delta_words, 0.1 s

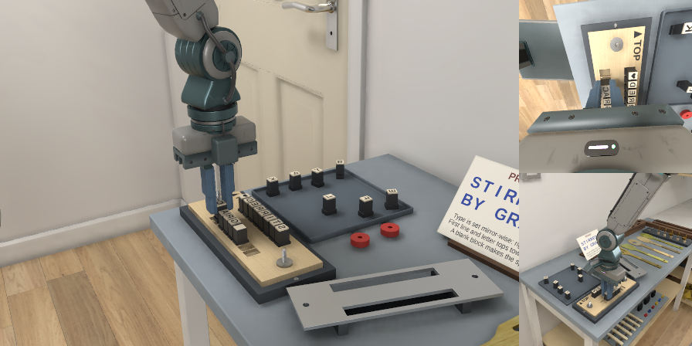R -78 384 794, -1 100 0, 89 1 45, 14. Base. Camera 440, -2 39 92, 100 5 0

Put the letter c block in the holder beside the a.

R down 6 away 1 tipaway 0 close 14
